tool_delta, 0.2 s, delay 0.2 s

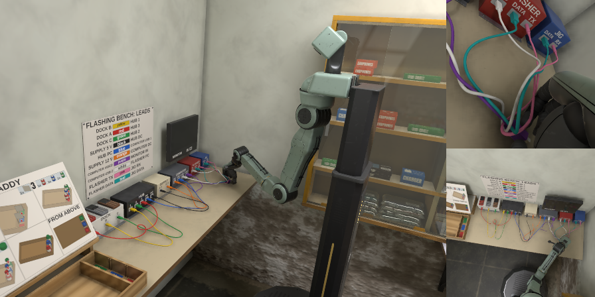R 105 813 1828, 18 98 10, -51 0 86, 9, tips 22 37 128, 24 76 130, 8 52 89, -13 48 79. Base. Camera 817, 2 31 95, 100 -7 0

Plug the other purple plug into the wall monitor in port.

R501500504500500500498t500502500i500497500m500500500r500500500 B500500500
